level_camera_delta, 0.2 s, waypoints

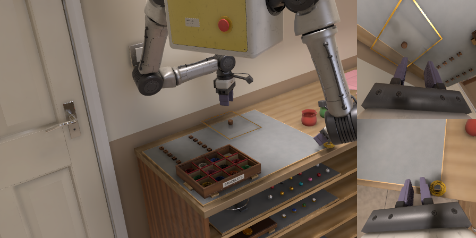R 452 802 1393, -49 73 48, 70 0 71, 18. L 127 715 1637, 0 100 0, -45 0 -89, 40. Base. Camera 864, -5 43 90, 99 11 0

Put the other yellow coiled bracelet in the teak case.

R517504517500500500500 L500500499500500500500 B500500500
